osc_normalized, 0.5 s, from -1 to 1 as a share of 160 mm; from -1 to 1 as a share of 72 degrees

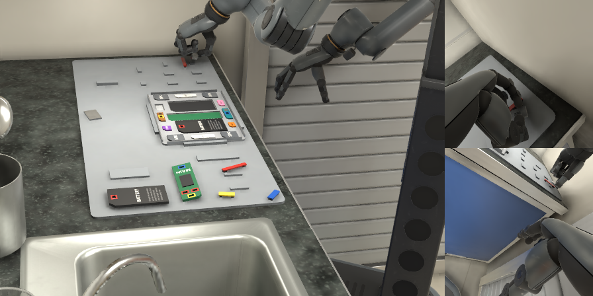R 231 -139 767, 0 0 -100, 98 17 0, 96, tips 17 -13 122, 29 106 123, 6 107 125, -18 107 121. L 514 -95 842, 1 -17 -99, -96 -28 4, 5, tips 17 -30 108, 25 -58 109, 6 -44 70, -13 -40 61. Camera -101 1579 1546, 26 -84 -48, -94 -32 5

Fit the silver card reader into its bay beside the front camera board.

[0.000, 0.000, 0.000, 0.000, 0.000, 0.000, -1.00, 0.000, 0.000, 0.000, 0.000, 0.000, 0.000, 0.000, 0.000, 0.000, 0.000, 0.000, 0.000, 0.060, 0.180, 0.054, 0.014, 0.010, 0.082, 1.00, 0.000, 0.006, 0.000, 0.000, -0.007, 0.001, 0.000, 0.000, -0.011, 0.000, -0.003, -0.008]
